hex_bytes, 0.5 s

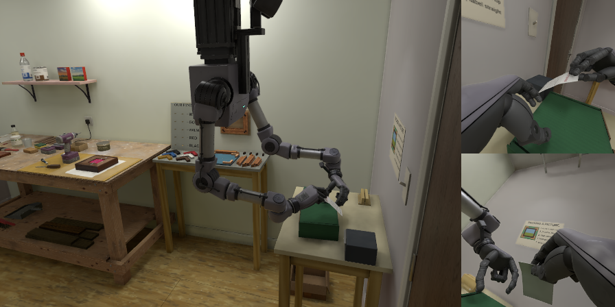R 370 631 1241, 82 41 41, 46 -89 -4, 0, tips 15 42 124, 21 53 126, 5 53 124, -12 43 56, -28 40 50. L 440 701 1323, -51 72 -47, -53 17 83, 52, tips 15 -13 124, 24 -80 125, 5 -80 125, -11 -40 66, -27 -38 60. Base. Camera 811, -1 32 95, 100 4 0

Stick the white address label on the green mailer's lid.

A5070F87C79C84A8CFFEA80080080080080080080080080080080080080080080080080080080080080073F800800800800800800800800800800800800800800800800800800
